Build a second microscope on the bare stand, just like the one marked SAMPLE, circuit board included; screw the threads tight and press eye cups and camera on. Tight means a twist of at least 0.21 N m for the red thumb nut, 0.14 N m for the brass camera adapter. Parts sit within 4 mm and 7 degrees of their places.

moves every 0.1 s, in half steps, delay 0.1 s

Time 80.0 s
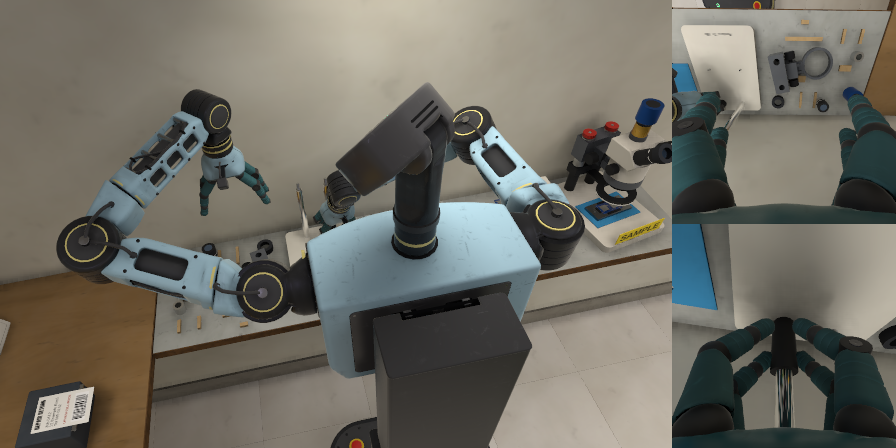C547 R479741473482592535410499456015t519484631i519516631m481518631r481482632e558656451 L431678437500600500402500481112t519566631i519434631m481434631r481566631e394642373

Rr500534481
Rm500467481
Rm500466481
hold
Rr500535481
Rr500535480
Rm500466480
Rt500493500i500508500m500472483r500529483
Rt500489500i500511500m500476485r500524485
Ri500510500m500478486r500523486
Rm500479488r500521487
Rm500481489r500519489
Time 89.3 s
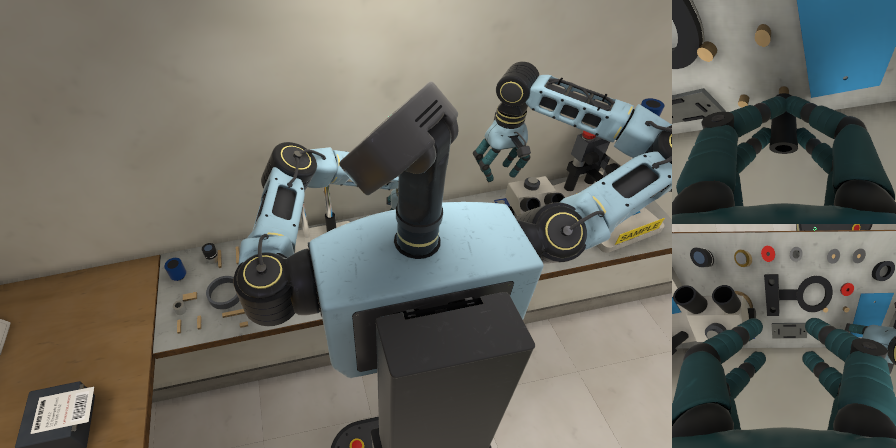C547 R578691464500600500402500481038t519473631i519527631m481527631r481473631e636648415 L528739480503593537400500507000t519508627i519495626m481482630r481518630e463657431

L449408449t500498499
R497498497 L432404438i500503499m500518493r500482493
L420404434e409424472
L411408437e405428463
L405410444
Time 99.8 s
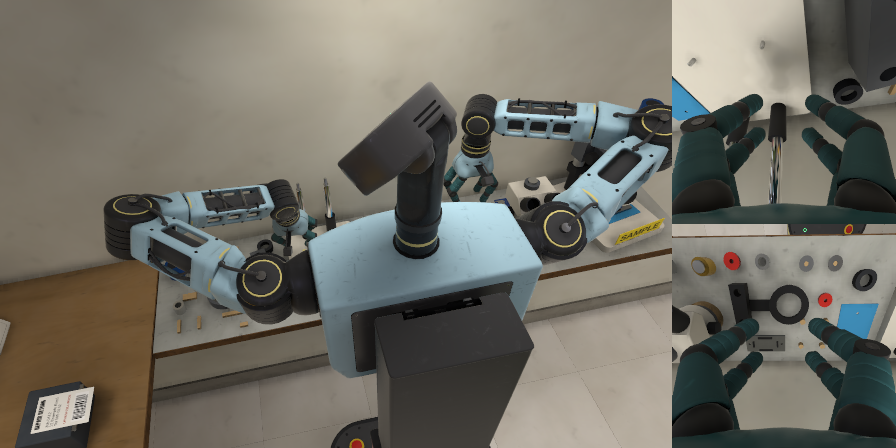C547 R559705456501600500402501482044t519470631i519530631m481530631r481470631e628643426 L455729454501594534400500503038t519527631i519473631m481473631r481526631e398650392

R398580455e413496577 L446390452470482500500
R400580456e404502574 L443388455468482499500
R400582456 L440388460470484498500
R403586457 L437390463471484498500
R406588460 L438396465473486497500
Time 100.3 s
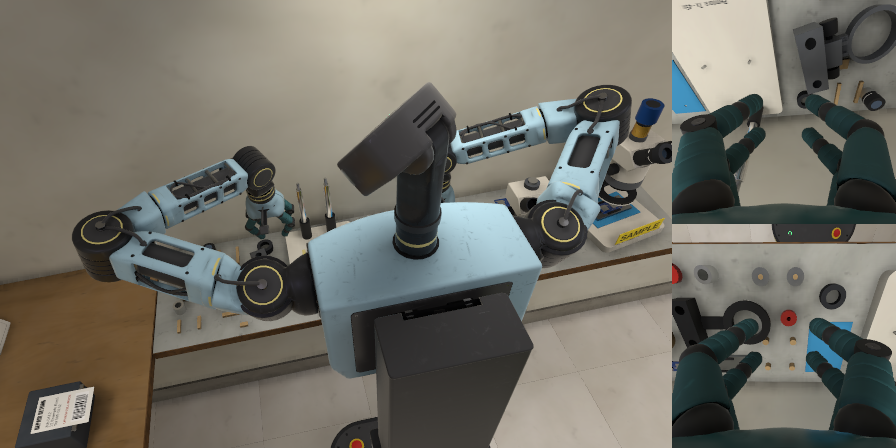C547 R538722447501600499402501481045t519469631i519531631m481531631r481469631e610642441 L444707444499599516400500491038t519527631i519473631m481473631r481527631e394647378

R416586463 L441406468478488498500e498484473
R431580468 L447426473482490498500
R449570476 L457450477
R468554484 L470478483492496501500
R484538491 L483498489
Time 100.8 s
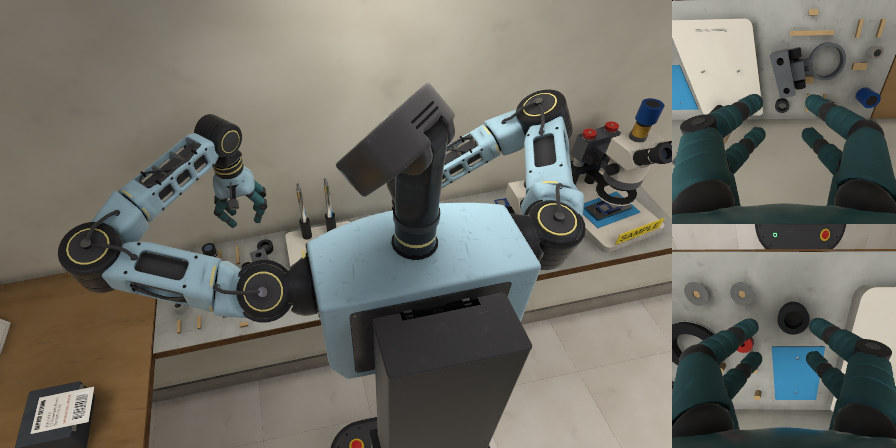C547 R522739441501600499402501481045t519469631i519531631m481531631r481469631e590650451 L432690438501600502401501483038t519527631i519473631m481473631r481527631e393645371

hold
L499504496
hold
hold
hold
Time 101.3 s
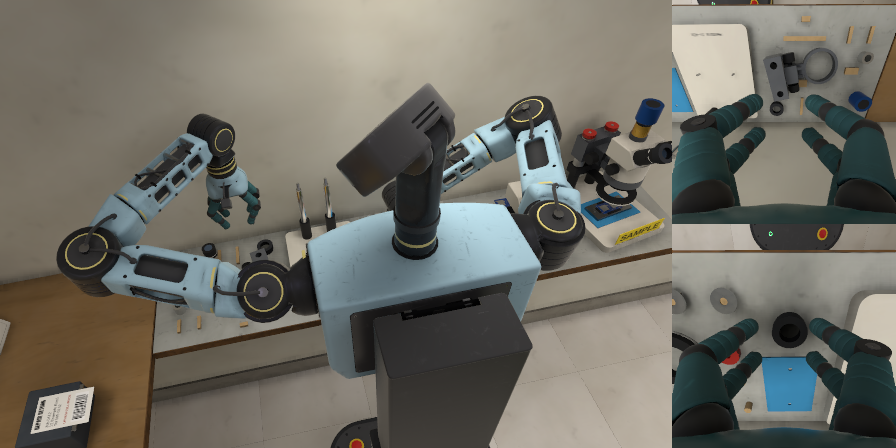C547 R520743440500600500402500481045t519469631i519531631m481531631r481469631e587654452 L430690437500600500402500482038t519527631i519473631m481473631r481527631e392646370

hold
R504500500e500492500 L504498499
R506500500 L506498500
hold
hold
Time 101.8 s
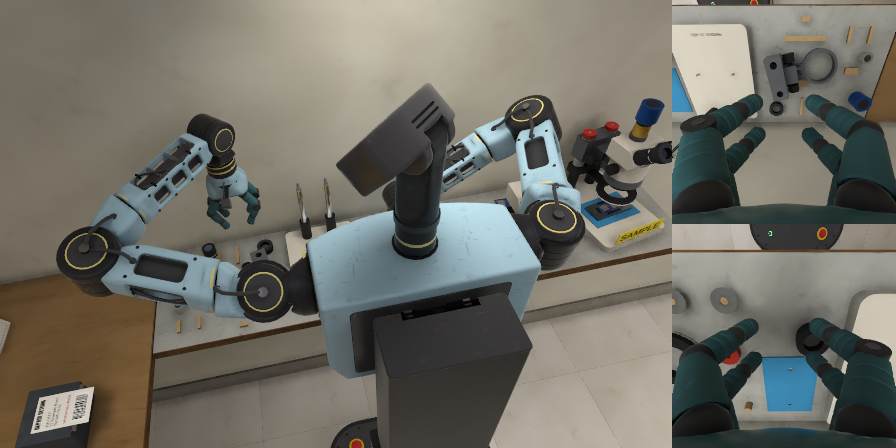C547 R520744440500600500402500481045t519469631i519531631m481531631r481469631e587653452 L430690437500600500402500482038t519527631i519473631m481473631r481527631e392646370

hold
hold
R500500500500506500500
R496500501500516500500
R492500501500530500500
R488500502500546500500t500501500i500499500r500501500
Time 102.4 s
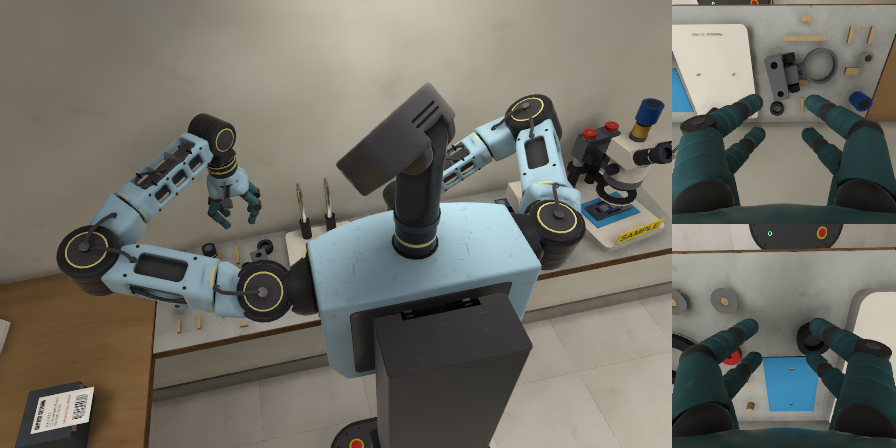C547 R520744440500600500401500483045t519469631i519531631m481531631r481469631e587653452 L430690437500600500402500482038t519527631i519473631m481473631r481527631e392646371

R486498503500564500500t500509498i500486497m500486497r500514497
R484498504500580500500t500504500i500496500m500497500r500504500
R484498504501592502500t500513497i500481495m500480495r500519495e485510501
R484500504503598501500t500498501i500503501m500503501r500496501e488508502
R482500504503602501500e488508502
